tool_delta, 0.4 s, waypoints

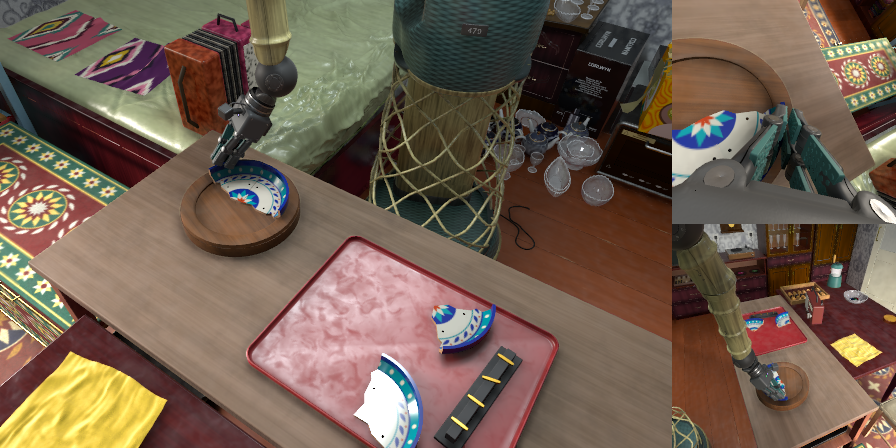R -245 749 906, -56 82 -15, -36 -7 93, 6. Camera 829, 1 73 68, 100 -1 0

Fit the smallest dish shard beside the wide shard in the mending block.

R498500501501500501495
